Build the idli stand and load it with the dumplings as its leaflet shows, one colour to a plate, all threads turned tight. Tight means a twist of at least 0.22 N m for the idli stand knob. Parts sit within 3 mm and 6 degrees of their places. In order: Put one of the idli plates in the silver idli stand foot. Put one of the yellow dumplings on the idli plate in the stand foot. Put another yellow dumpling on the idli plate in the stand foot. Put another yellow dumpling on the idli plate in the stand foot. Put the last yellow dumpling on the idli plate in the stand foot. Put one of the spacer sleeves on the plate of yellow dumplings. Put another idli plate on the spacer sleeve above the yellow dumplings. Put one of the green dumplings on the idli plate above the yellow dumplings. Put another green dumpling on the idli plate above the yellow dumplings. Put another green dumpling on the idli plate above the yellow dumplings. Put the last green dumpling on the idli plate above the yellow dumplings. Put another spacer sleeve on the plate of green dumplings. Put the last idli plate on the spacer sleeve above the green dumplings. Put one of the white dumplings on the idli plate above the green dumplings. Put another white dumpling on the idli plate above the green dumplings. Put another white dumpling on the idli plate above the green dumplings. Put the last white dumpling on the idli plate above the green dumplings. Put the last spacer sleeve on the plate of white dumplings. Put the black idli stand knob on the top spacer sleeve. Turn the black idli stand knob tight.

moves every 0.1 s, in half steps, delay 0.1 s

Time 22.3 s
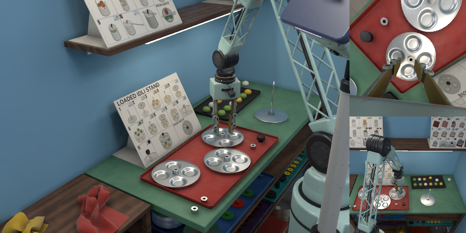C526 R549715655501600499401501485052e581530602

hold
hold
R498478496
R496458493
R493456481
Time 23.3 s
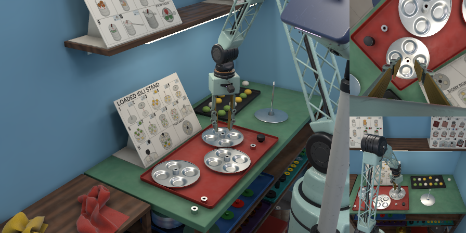C526 R547707651500600500401501485052e584526594

R500500500
hold
R500502500
R500514500
R500526500
R500532500
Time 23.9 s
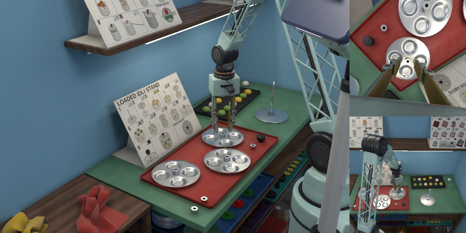C526 R547709651500600500401500485052e583526595

R502530499
R500522500
R500510500
hold
R500502500
hold
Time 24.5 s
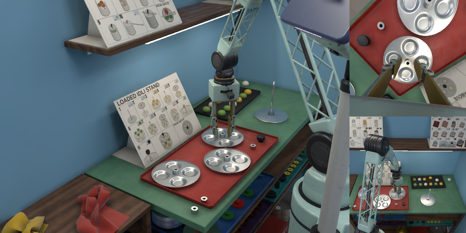C526 R547715651500600500401500485052e580529600

hold
R500500500500500500460
R500500500500500500460
R500500500500500500460
R500500500500500500461
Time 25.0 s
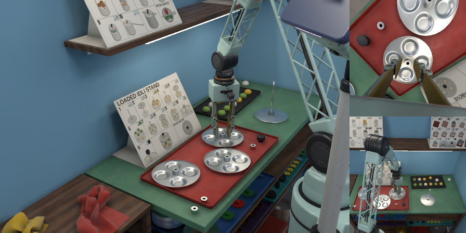C526 R547715651500600500401500485039e580529600

hold
hold
hold
hold
R504476504
R515450512
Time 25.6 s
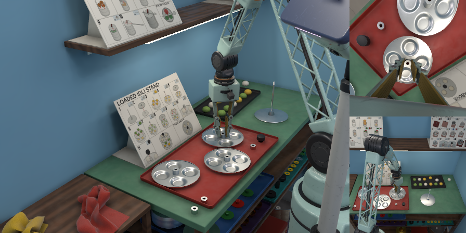C526 R547715651500600500401500485025e580529600

R537432529
R557432547
R569432557
R573434560
R572436562
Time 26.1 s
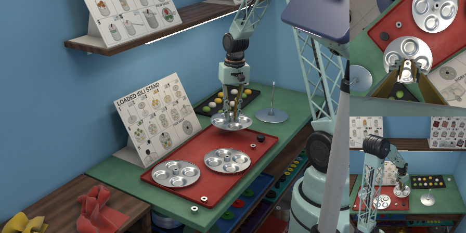C526 R559697662498600499401498485025e593523594

R574436562
R573436560
R574434562
R574436562
R574436562
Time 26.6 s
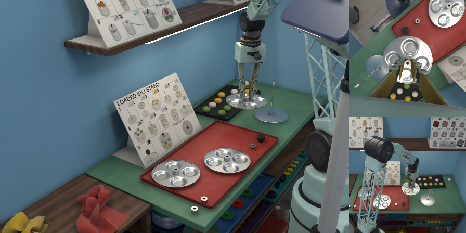C526 R579679678499600499401498485025e605520591

R574438563
R575440565
R578450566
R582460569
R585478571
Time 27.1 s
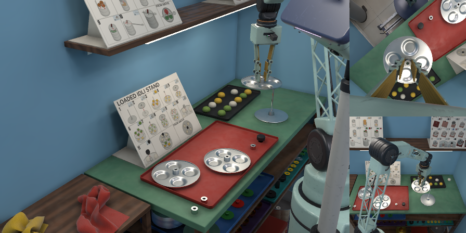C526 R599664694499600499401499485025e614520593

R584494570
R566512556
R544522538
R522522521
R508514507
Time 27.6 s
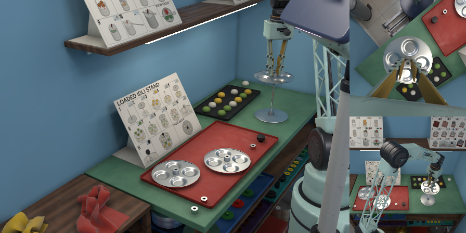C526 R615665709499600499401499485025e621525605

hold
hold
hold
hold
R500512500
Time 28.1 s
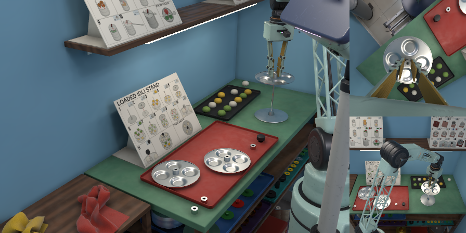C526 R616666709500600500401500485025e621525605

R500524500
R500534500
R500538500
R500556500
R500576500
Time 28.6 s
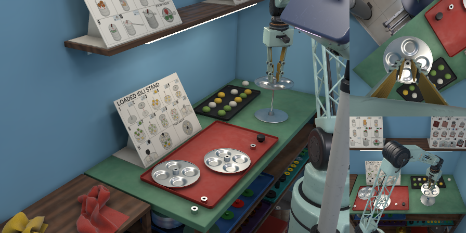C526 R616674709500600500401500485025e621527608

R500588500
R500586500
R500584500
R500584500
R500574500
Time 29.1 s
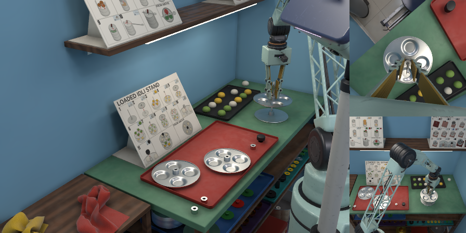C526 R616697709500600499401500485025e620533620

R500560500
R500534500
R500514500
R500502500
hold
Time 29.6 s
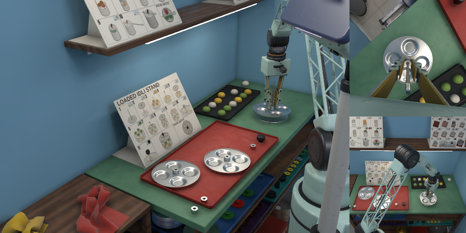C526 R616708709500600500401500485025e620539627

hold
R500500500500500500527
hold
hold
hold
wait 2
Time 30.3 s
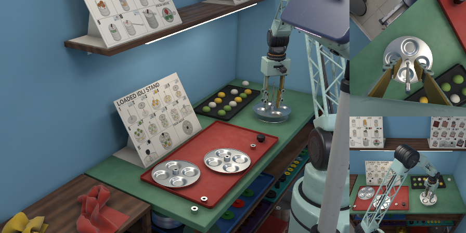C526 R616708709500600500401500485052e620539627

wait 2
R495484507
R487470518501500502500
R469472540503500501500
R454490564504500500500
R440504577504500500500
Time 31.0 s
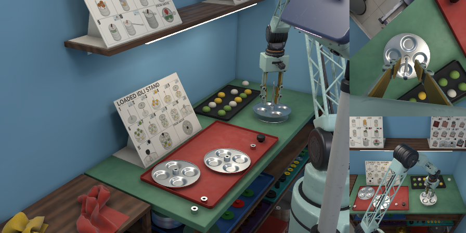C526 R613704713500600501401500485052e618538627

R441506579505500502500
R440506582508500503500
R440506582508500503500
R438506581508498503500
R438508581508500503500
